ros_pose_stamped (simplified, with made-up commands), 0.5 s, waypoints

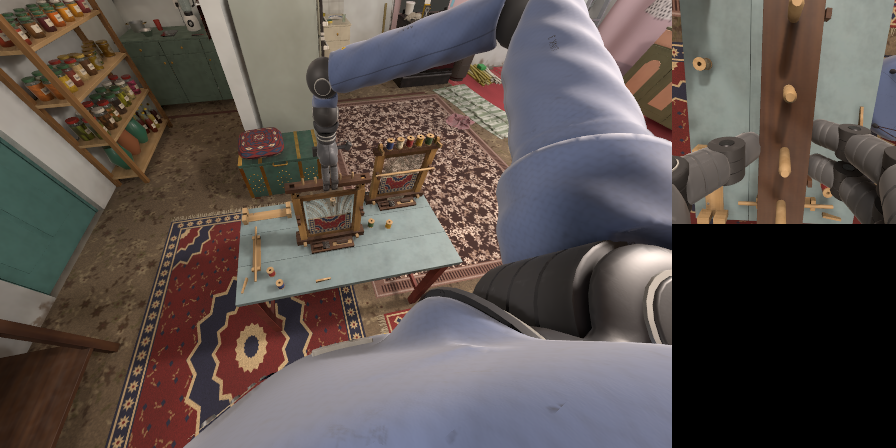R 731 -263 396, 0 0 -100, -98 21 0, 34, tips 0 -28 176, 15 28 178, -15 28 178. Base. Head -23 53. Camera 126 -36 995, 54 -23 -81, -40 -92 0
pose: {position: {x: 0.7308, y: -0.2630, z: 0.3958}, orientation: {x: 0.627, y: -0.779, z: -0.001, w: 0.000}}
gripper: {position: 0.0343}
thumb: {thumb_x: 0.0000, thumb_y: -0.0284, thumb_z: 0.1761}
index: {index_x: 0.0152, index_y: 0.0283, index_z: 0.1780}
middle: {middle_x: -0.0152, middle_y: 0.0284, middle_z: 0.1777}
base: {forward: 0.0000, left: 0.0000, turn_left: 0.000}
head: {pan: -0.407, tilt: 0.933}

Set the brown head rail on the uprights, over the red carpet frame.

pose: {position: {x: 0.7311, y: -0.2630, z: 0.3843}, orientation: {x: 0.627, y: -0.779, z: -0.001, w: 0.000}}
gripper: {position: 0.0194}
thumb: {thumb_x: 0.0000, thumb_y: -0.0094, thumb_z: 0.1695}
index: {index_x: 0.0152, index_y: 0.0123, index_z: 0.1734}
middle: {middle_x: -0.0152, middle_y: 0.0151, middle_z: 0.1741}
head: {pan: -0.405, tilt: 0.933}
